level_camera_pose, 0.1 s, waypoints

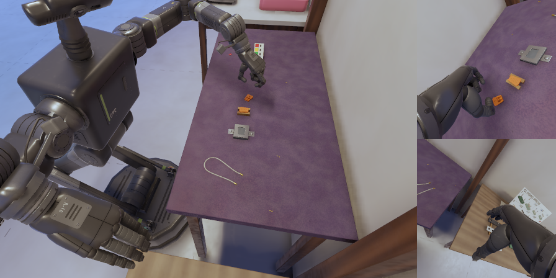R -181 424 129, 0 100 0, 97 0 -26, 96, tips 15 -12 123, 21 106 124, 4 106 125, -13 107 122, -28 104 102. L 147 594 742, 0 100 0, -81 0 59, 22, tips 17 -21 107, 17 -73 107, 6 -43 74, -10 -40 66, -21 -39 60. Base. Camera 1480, -3 78 62, 100 3 0
R455606282500600500597500474096t500500500i500500500m500500500r500500500l500500500 L537649436500600500419500559022t500500500i500500500m500500500r500500500l500500500 B500500500

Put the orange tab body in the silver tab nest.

L538661440500600500420500560022
